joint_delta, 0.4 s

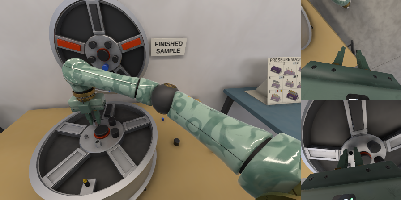R joints 97 5 -71 60 123 -130 -56, 604 -33 186, 0 0 -100, -41 -91 0, 18. L joints 155 85 -120 117 156 -137 101, 385 423 269, -1 0 -100, -28 96 0, 35. Torso joints 235. Base. Head -32 34. Camera 187 -46 527, 71 -44 -56, -52 -85 0

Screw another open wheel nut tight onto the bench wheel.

R549510405497538581950482 L500500500499500500499500 B500500500
